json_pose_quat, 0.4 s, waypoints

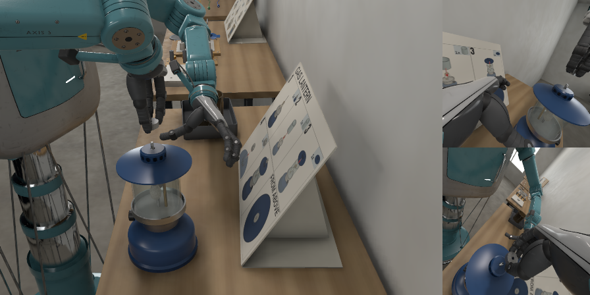R 465 -115 286, 0 0 -100, -28 96 0, 19, tips 15 29 124, 24 63 125, 6 62 125. L 481 -13 170, -16 -84 -53, -98 18 1, 96, tips 15 36 107, 21 -130 107, 4 -130 108. Base. Camera 858 -667 608, -37 79 -49, 91 42 -2
{"right": {"position": [0.465, -0.115, 0.286], "rotation": [0.002, 0.140, -0.990, 0.001], "gripper": 0.019, "thumb": [0.015, 0.029, 0.124], "index": [0.024, 0.063, 0.125], "middle": [0.006, 0.062, 0.125]}, "left": {"position": [0.481, -0.013, 0.170], "rotation": [0.377, 0.561, -0.670, 0.308], "gripper": 0.096, "thumb": [0.015, 0.036, 0.107], "index": [0.021, -0.130, 0.107], "middle": [0.004, -0.130, 0.108]}, "base": [0.000, 0.000, 0.000]}

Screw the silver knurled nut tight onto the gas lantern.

{"right": {"position": [0.465, -0.116, 0.286], "rotation": [0.001, 0.140, -0.990, 0.001], "gripper": 0.004, "thumb": [0.016, 0.043, 0.120], "index": [0.022, 0.054, 0.122], "middle": [0.007, 0.058, 0.123]}, "left": {"position": [0.478, -0.037, 0.129], "rotation": [0.458, 0.518, -0.612, 0.384], "thumb": [0.015, 0.036, 0.106], "index": [0.021, -0.129, 0.107]}, "base": [0.000, -0.001, 0.000]}
